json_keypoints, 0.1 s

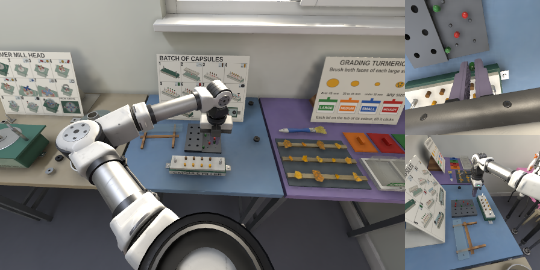R 669 -25 79, 0 0 -100, 0 -100 0, 9. Base. Camera 248 3 605, 65 3 -76, 5 -100 0
{"arm": {"points": [669.1, -24.8, 199.1, 669.4, -10.5, 79.1, 669.3, -39.4, 79.1]}, "base": [0.0, 0.0, 0.000]}

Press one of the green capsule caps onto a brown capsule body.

{"arm": {"points": [647.5, 15.2, 215.1, 647.5, 28.1, 95.1, 647.5, 2.0, 95.1]}}
